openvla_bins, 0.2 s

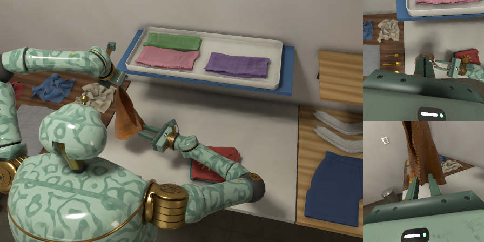R -152 39 1332, -88 -28 38, 46 -68 57, 25. L -226 -140 1195, 16 18 97, 88 41 -22, 2. Base. Camera 1217, -4 -67 -74

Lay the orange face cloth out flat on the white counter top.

128 128 128 128 128 128 57 128 128 128 128 128 128 0 128 128 128
